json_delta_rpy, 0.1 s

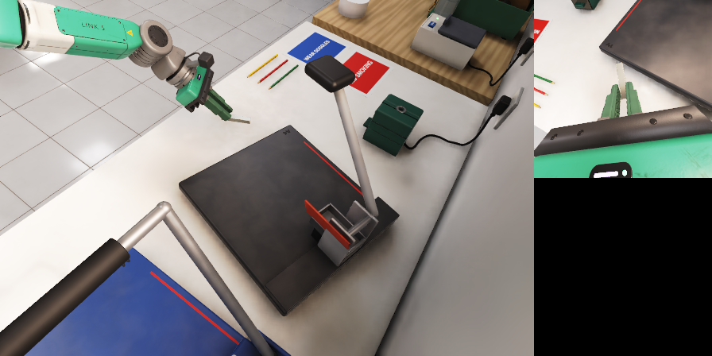R 519 52 88, 37 -63 -68, -87 -50 -1, 12. Camera 6 -343 676, 56 27 -79, 57 -81 12

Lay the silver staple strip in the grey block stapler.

{"arm": {"position": {"x": -6.6, "y": -20.5, "z": 6.7}, "rotation": {"roll": -0.4, "pitch": 0.1, "yaw": -4.1}, "grip": 0.07}}
